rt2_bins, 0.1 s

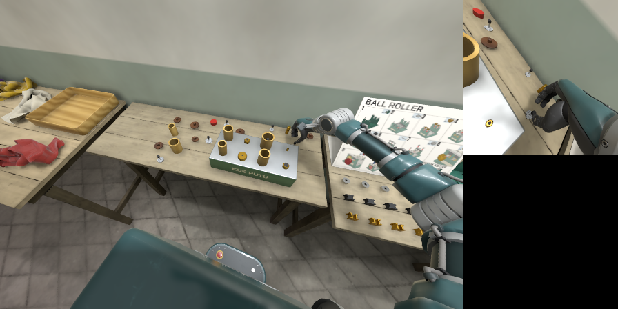R 668 -85 75, -1 1 -100, 85 52 0, 23, tips 15 28 125, 23 66 125, 6 66 125, -10 40 66, -22 39 60. Base. Camera 122 23 618, 53 21 -82, 36 -93 0

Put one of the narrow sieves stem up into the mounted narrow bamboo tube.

0 129 128 126 128 128 128 193 128 128 128 128 128 128 128 128 128 128 128 128 128 128 128 128 128 128
